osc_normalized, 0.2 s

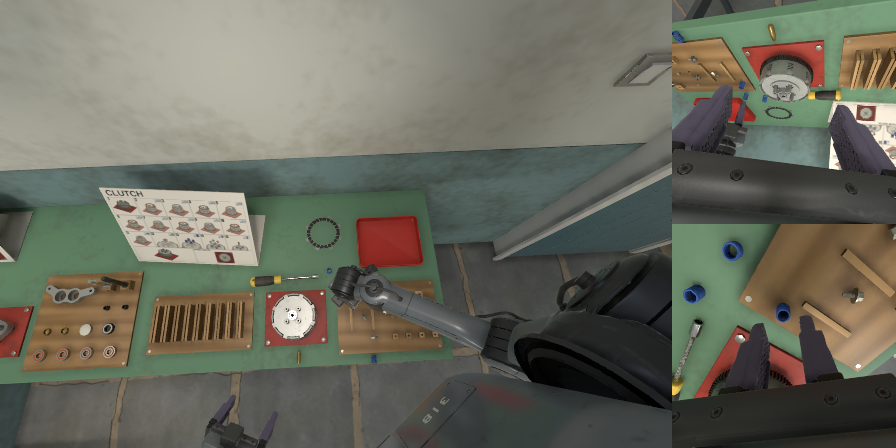R 287 -142 848, 0 0 -100, -99 -15 0, 31. L 211 205 1009, 27 -48 -83, 85 53 -2, 94. Base. Head -39 69. Camera 203 -36 1804, 28 -23 -93, -64 -77 0

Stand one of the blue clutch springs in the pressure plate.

[0.005, -0.002, -0.172, 0.000, 0.000, 0.000, 0.34, 0.000, 0.000, 0.000, 0.000, 0.000, 0.000, -0.99, 0.000, 0.000, 0.000, 0.000, 0.000]
